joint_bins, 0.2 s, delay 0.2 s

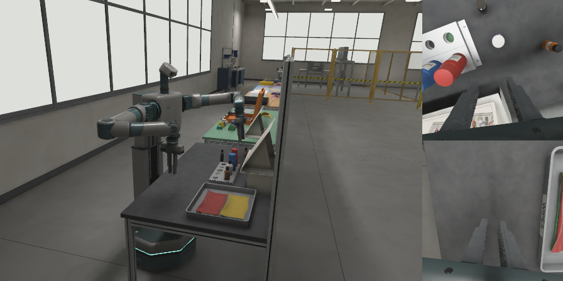R joints 84 79 -85 127 -92 90 -47, 438 -426 158, 0 0 -100, 100 9 0, 20. L joints 97 53 -93 119 -93 87 -109, 560 267 207, 14 0 -99, -8 100 -1, 53. Torso joints 736. Base. Camera 1399 -1708 832, -46 84 -29, 87 49 3

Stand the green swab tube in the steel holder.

128 128 128 128 128 128 128 40 128 142 124 120 124 124 119 105 129 128 128 128
